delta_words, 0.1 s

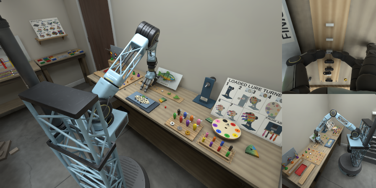R 74 763 1181, -1 100 0, -73 -1 -68, 19, tips 0 -23 158, 30 118 163, 0 19 160, -30 117 163. Base. Camera 773, -3 59 81, 100 4 0

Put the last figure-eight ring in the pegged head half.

R close 15t500502499i500495504m500498498r500495504
